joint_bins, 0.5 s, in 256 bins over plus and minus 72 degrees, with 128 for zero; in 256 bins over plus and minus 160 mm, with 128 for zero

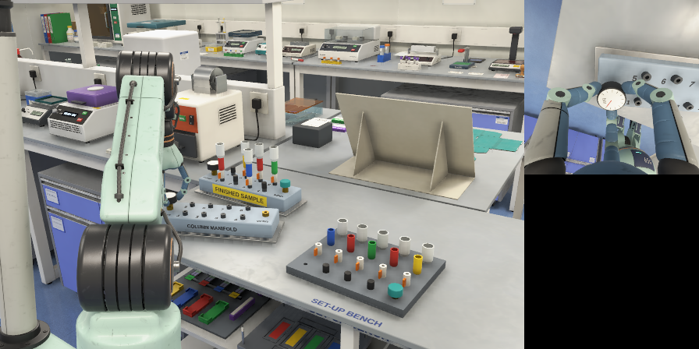R joints -43 47 65 -6 62 137, 448 437 85, 0 1 -100, -1 -100 -1, 35, tips 0 -25 146, 22 12 146, -23 13 146. Torso joints 270. Base. Camera -403 -520 635, 74 56 -37, 59 -81 -4

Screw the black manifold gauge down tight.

128 128 128 128 128 171 36 128 128 128 128 128 128 127 127 129 128 128 128 128
